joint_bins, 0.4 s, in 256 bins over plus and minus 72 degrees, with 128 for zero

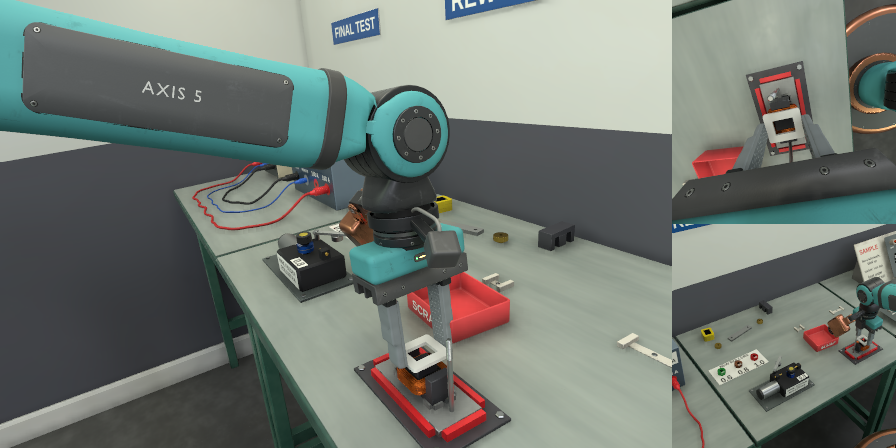R joints 19 -18 127 -6 71 -93, 427 -149 67, -2 -10 -99, -97 24 0, 48. Camera 129 -408 357, 58 74 -34, 75 -65 -12

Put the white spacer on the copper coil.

128 128 130 128 126 128 96
